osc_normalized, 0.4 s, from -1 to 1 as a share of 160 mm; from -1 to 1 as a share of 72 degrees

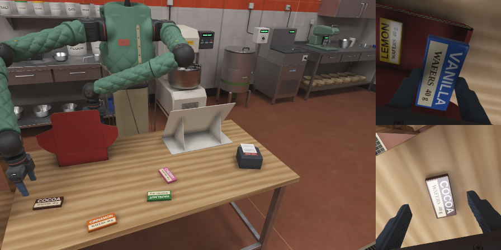R 905 -510 116, 1 9 -100, -100 9 0, 79. L 557 -251 160, 9 0 -100, -2 100 0, 49. Base. Camera 1794 -157 841, -83 29 -48, 30 95 6

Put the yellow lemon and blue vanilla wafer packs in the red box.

[0.000, 0.000, 0.000, 0.000, 0.000, 0.000, -0.44, 0.002, -0.045, -0.035, 0.000, 0.000, 0.000, 0.19, 0.000, 0.000, 0.000]
